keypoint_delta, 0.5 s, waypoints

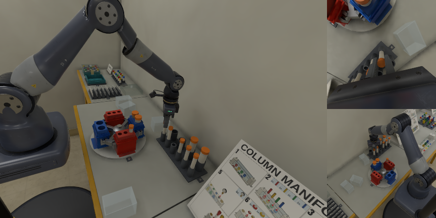R 77 448 637, 0 100 1, -1 -1 100, 20. Base. Camera 1363, 7 50 86, 99 -15 0

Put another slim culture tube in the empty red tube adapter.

R491389502501500507499500495 B500500500
